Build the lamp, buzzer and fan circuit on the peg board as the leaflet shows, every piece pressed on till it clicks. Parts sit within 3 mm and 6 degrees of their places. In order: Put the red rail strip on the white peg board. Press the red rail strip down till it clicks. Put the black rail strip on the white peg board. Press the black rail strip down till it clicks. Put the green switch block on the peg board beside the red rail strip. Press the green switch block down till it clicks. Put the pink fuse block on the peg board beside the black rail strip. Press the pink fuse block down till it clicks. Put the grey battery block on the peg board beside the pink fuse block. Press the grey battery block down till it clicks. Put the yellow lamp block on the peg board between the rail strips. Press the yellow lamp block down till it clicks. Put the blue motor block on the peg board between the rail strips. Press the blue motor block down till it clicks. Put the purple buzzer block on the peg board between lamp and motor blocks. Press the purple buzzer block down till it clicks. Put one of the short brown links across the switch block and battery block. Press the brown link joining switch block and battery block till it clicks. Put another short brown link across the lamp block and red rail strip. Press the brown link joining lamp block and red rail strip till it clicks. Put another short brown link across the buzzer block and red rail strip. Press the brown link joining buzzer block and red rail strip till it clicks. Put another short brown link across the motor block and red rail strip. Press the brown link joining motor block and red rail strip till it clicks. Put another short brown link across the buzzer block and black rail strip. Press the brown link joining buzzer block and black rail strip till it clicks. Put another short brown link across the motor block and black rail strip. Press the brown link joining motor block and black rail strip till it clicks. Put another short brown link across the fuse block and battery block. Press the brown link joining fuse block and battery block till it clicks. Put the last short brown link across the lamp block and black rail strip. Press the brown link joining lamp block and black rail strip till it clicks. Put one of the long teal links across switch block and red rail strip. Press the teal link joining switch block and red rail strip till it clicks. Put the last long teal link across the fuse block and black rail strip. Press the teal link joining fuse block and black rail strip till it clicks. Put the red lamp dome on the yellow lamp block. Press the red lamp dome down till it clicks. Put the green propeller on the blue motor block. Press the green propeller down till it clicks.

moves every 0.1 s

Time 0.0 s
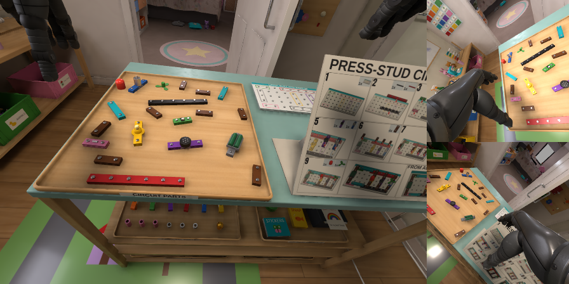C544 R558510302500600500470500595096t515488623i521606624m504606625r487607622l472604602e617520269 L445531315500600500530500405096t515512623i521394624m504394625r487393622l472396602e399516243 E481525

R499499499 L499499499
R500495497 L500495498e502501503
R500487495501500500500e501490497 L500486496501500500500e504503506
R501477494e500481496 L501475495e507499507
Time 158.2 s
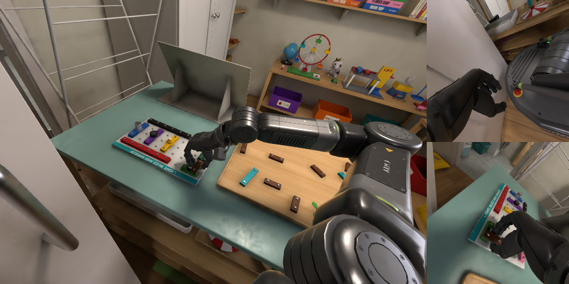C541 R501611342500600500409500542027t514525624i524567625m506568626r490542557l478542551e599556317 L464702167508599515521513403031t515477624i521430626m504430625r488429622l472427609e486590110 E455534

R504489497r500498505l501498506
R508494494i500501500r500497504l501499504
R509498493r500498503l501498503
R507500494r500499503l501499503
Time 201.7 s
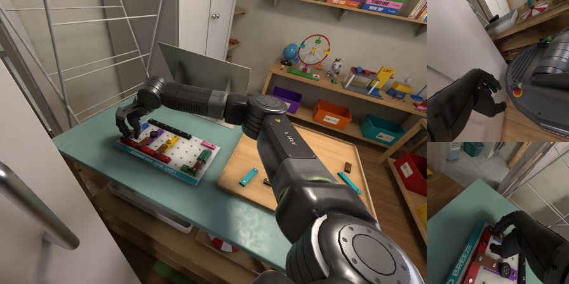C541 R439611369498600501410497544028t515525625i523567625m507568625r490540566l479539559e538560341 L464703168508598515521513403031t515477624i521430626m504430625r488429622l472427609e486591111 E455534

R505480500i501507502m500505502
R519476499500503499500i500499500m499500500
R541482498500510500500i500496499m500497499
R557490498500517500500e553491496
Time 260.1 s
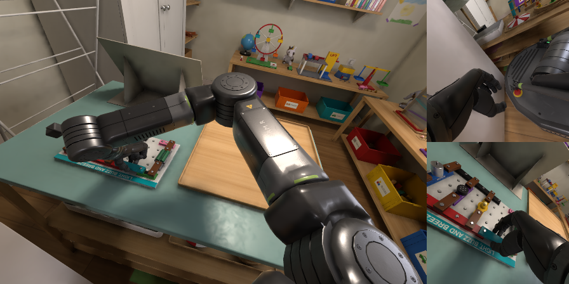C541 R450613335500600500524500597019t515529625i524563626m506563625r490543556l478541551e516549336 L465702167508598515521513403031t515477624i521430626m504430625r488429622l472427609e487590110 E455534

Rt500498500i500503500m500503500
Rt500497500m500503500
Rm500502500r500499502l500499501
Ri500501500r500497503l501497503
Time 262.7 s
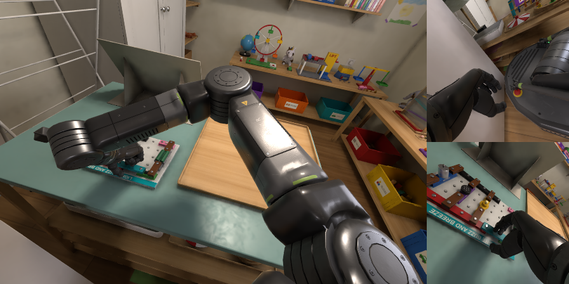C541 R448611331500600502524498597028t515525625i523568626m506568625r490540566l479539560e512545335 L464703168509598515521513403031t515477624i521430626m504430625r488429622l472427609e486591111 E455534

R501489500i502506501m501506502
R502479501m500505501e505482499
R514472503i499500499m500500499e516470500
R534471507i499497499m500497498e536471505
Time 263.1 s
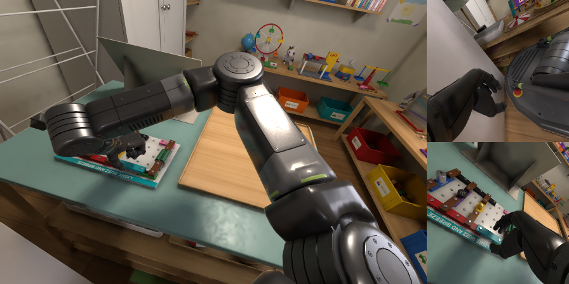C541 R452603331500600500524500597032t515525625i524572626m507572626r490540566l479539560e516538334 L465702167509598515521513403031t515477624i521430626m504430625r488429622l472427609e487590110 E455534

R552477511500501500500m500497499e554482510
R562487513500502500500e561495510
R565495514e566501507
R566498515499502499500
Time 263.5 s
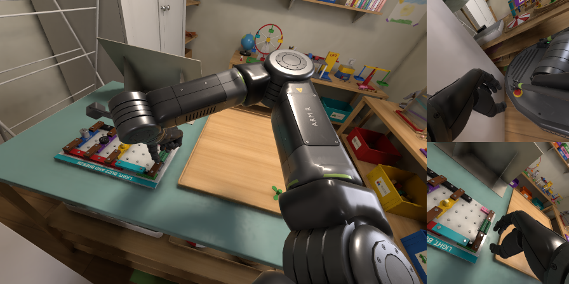C541 R477598336499600500525500597030t515525625i524570625m507570626r490540566l479539560e540535338 L465703167508598515521513403031t515477624i521430626m504430625r488429622l472427609e487591110 E455534

R564499514499503499500
R565500514500503499500
R565500514
R565500514500502500500
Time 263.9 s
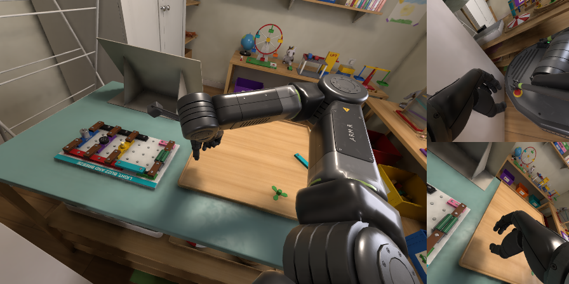C541 R501598341500600500528500596030t515525625i524570625m507570626r490540566l479539560e570541335 L464703167508598515521513403031t515477624i521430626m504430625r488429622l472427609e487591110 E455534

R564501513500503500500
R565501514500504499500
R565500514500507499500
R565500514500513499500
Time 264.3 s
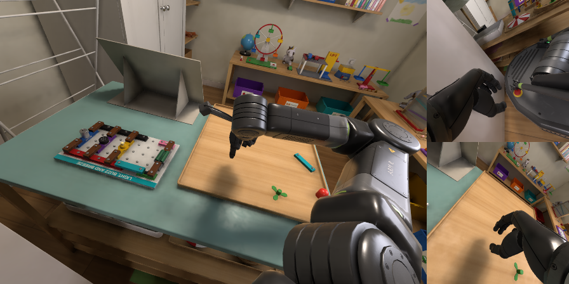C541 R528598347499600500534500594030t515525625i524570625m507570626r490540566l479539560e598556318 L464703167508599515521513403031t515477624i521430626m504430625r488429622l472427609e486591110 E455534

R564500513500517499500e535532457
R564500514500519499500e531525458
R564500513500519500500e527511458
R565500514500520499500e525494459 Le501499500
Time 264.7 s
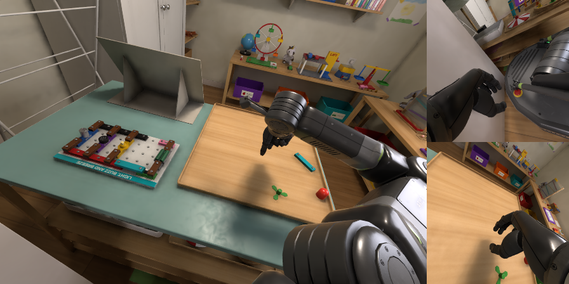C541 R555598352499600500557501582030t515525625i524570625m507570626r490540566l479539560e612565300 L464702167508599515521513403031t515477624i521430626m504430625r488429622l472427609e486590110 E455534

R563499513500520499500e519482465
R562499513500521499500e515480470
R561500513501523499500
R562502514501525499500e508487482
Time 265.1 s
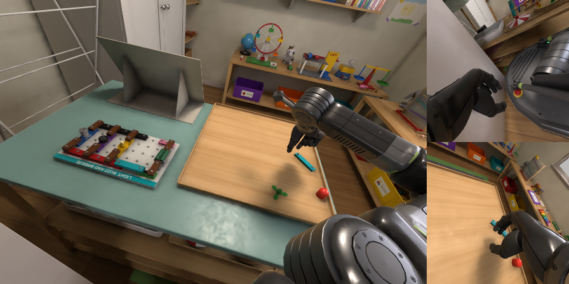C541 R582597358499600500579501562030t515525625i524570625m507570626r490540566l479539560e618558288 L464702167508599515521513403031t515477624i521430626m504430625r488429622l472427609e486590110 E455534

R558506512500520499500e506489485
R550510511500511500500
R534514507
R517517504
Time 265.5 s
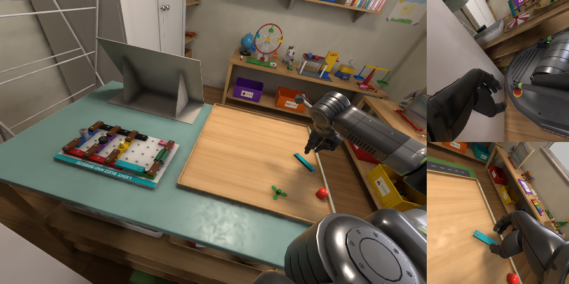C541 R603603363499600500589501546030t515525625i524570625m507570626r490540566l479539560e620556283 L464702167508599515521513403031t515477624i521430626m504430625r488429622l472427609e486590110 E455534

R504514501
hold
R498501500
hold
hold
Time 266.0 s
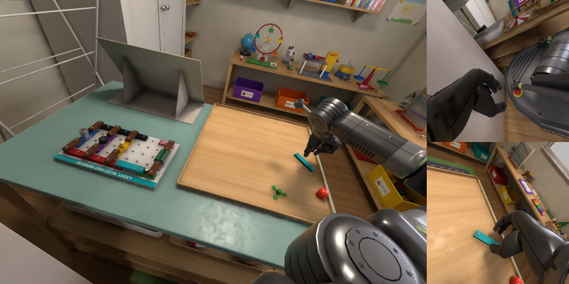C541 R604606363499600500589501546030t515525625i524570625m507570626r490540566l479539560e620556282 L464702167508599515521513403031t515477624i521430626m504430625r488429622l472427609e486590110 E455534

hold
hold
R498498500
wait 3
R500505500500500499500
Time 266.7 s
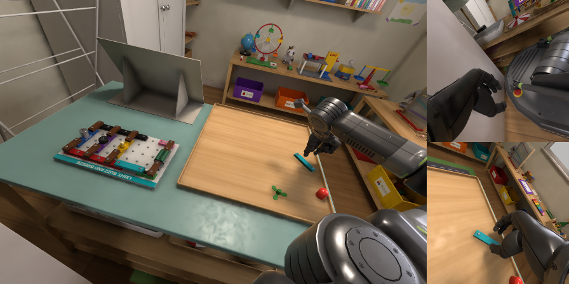C541 R604606363499600500589501546030t515525625i524570625m507570626r490540566l479539560e620556282 L464702167508599515521513403031t515477624i521430626m504430625r488429622l472427609e486590110 E455534

R501512501
R501518500
R500521500
R500519500
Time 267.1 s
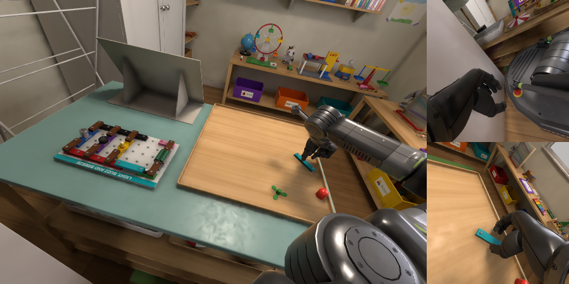C541 R605613363500600500589500546030t515525625i524570625m507570626r490540566l479539560e620556282 L464702167508599515521513403031t515477624i521430626m504430625r488429622l472427609e486590110 E455534

R499514500t500504500i500497500m500496500
R499508500t500506500i500495500m500494500
R499503500t500506500i500495500m500494500
Rt500505500i500495500m500494500
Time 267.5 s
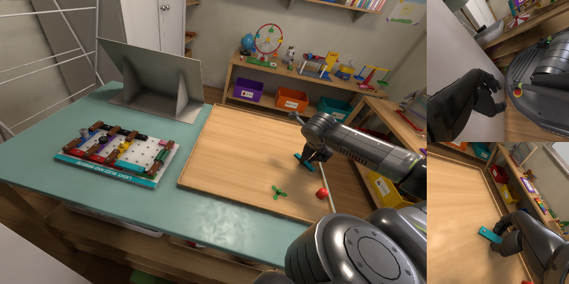C541 R605617363500600500589500546022t515529625i524566625m507565626r490540566l479539560e620556283 L464702167508599515521513403031t515477624i521430626m504430625r488429622l472427609e486590110 E455534

Rt500505500i500495500m500494500
Rt500501499i500495500m500499499
Rt500506498i499498499m500497498
Rt501515495i499496498m499494497r500500498l500501498
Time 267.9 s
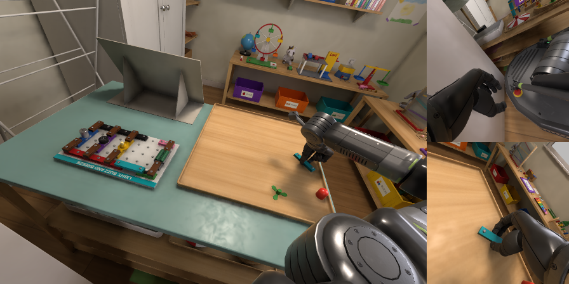C541 R605617363500600500589500546017t515530625i524562626m507562626r490540566l479539560e620556283 L464702167508599515521513403031t515477624i521430626m504430625r488429622l472427609e486590110 E455534

Rt502522493i498493497m499491496r500500497l501500497
Rt503522493i499491497m499490496l501500497
Rt502520493r500500497l501501497
Rr500500497l501500497
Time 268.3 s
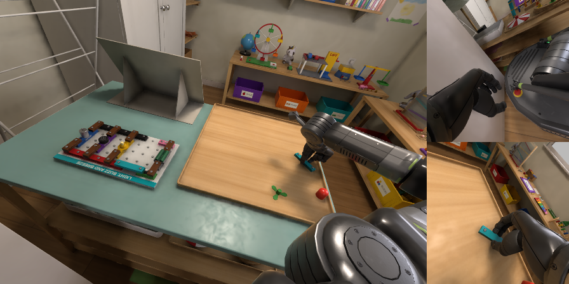C541 R605617363500600500589500546015t515533624i524563625m506562625r490540563l479539556e620556283 L464702167508599515521513403031t515477624i521430626m504430625r488429622l472427609e486590110 E455534

Rr500500497l500500498
Rr500500497l500500498
R499493500
R498482500r500501497l500501498e501503497
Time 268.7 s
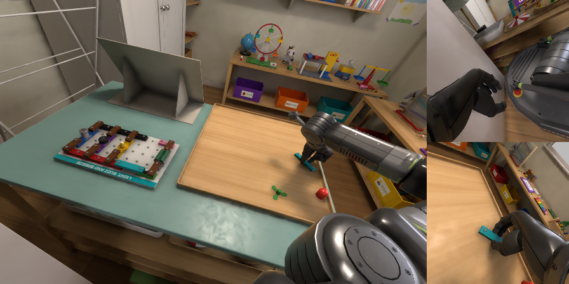C541 R605617363500600500589500546015t515533624i524563625m506562625r490540560l479540554e620556283 L464702167508599515521513403031t515477624i521430626m504430625r488429622l472427609e486590110 E455534

R489471500
R473464501
R454469503500495500500i498490497r499501499l500501499
R440482504500488500500
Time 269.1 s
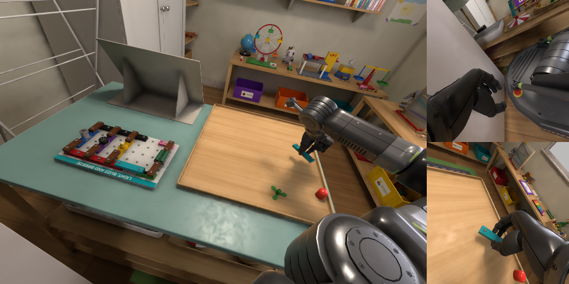C541 R595604364500600500588500548015t515533624i524563625m506562625r490541557l479541552e618556287 L464703167508599515521513403031t515477624i521430626m504430625r488429622l472427609e486591111 E455534

R433493504500485500500
R430498503500486500500r500501499l500501499e483502536
R430499503500488500500e477503541
R431499504500488500500
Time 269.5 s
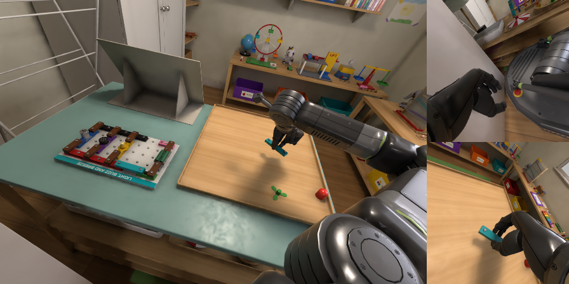C541 R567603365500600501576499564015t515533624i524563625m506562625r490542556l478542551e611556302 L464703167508599515521513403031t515477624i521430626m504430625r488429622l472427609e486591110 E455534

R431500504499488500500
R431499504500488500500
R431499504500489500500
R431499504500489501500
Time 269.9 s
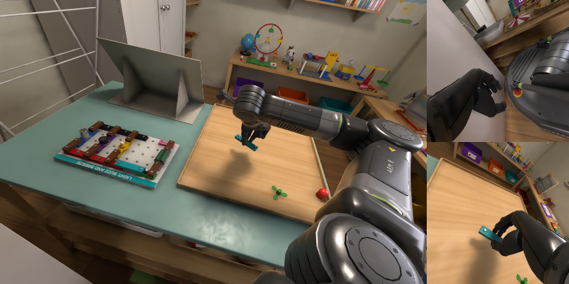C541 R539603366501600500565499576015t515533624i524563625m506562625r490542556l478542551e596555320 L464702167508599515521513403031t515477624i521430626m504430625r488429622l472427609e486590110 E455534

R430499504500488501500
R431500503500488500500
R431499503500488500500e447497528
R431499504500488500500e447496523
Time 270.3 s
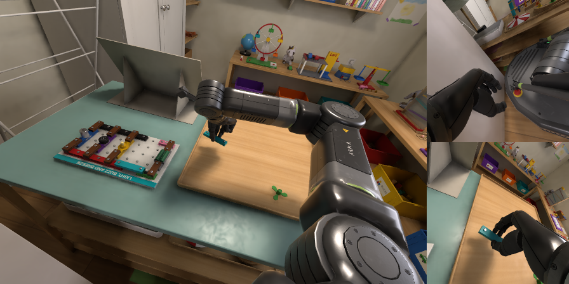C541 R511603367500600500551500586015t515533624i524563625m506562625r490542556l478542551e575555334 L464702167508599515521513403031t515477624i521430626m504430625r488429622l472427609e486590110 E455534

R431499504500488500500e446497519
R431500503500488501500e444499515
R432500504500487501500e446499510
R432499504501485501500e447499506
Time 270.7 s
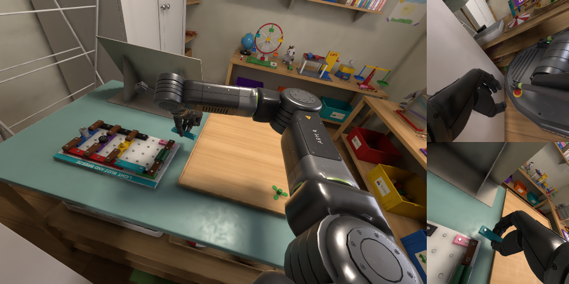C541 R483602369500600500535500594015t515533624i524563625m506562625r490542556l478542551e553554340 L465702167508599515521513403031t515477624i521430626m504430625r488429622l472427609e487590110 E455534

R437501503501487500500e450500502
R445505502500491500500e454502500
R459508503500495501500
R477514502
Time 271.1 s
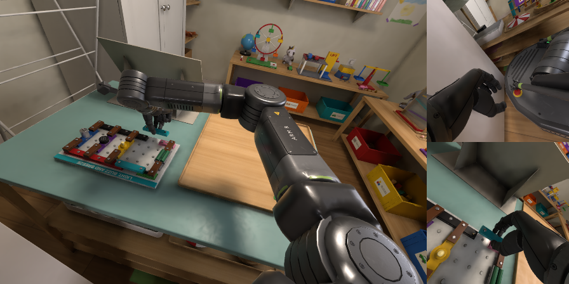C541 R460604370500600500521500598015t515533624i524563625m506562625r490542556l478542551e534554340 L465702167509598515521513403031t515477624i521430626m504430625r488429622l472427609e487590110 E455534

R491512501
R498506500t501519494r500501500
hold
hold
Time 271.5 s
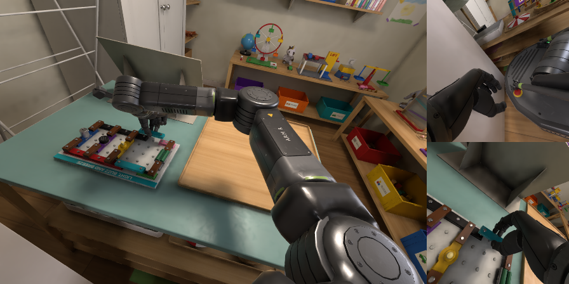C541 R457607370500600500521500598015t515533624i524562625m506562625r490543556l478542551e531556340 L465702167508599515521513403031t515477624i521430626m504430625r488429622l472427609e487590110 E455534

hold
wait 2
R501500500
hold
R501500501
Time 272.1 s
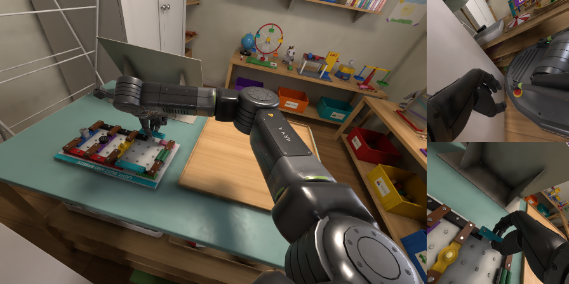C541 R458608370500600500521500598015t514532624i524562625m506562625r490543556l478542551e532556340 L465702167508599515521513403031t515477624i521430626m504430625r488429622l472427609e487590110 E455534

hold
hold
hold
R500502499501501499500
R500504499
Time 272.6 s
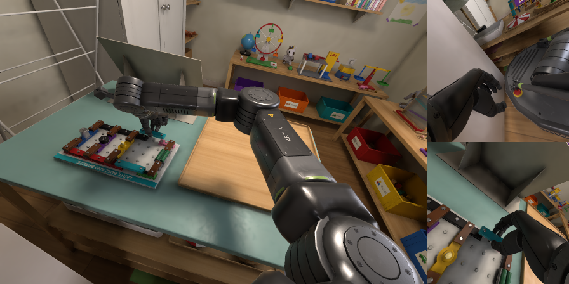C541 R458608370500600500521500598015t514532624i524562625m506562625r490543556l478542551e532556340 L465702167508599515521513403031t515477624i521430626m504430625r488429622l472427609e487590110 E455534

R500507499501501500500
R500508500
R500508500
R500506501
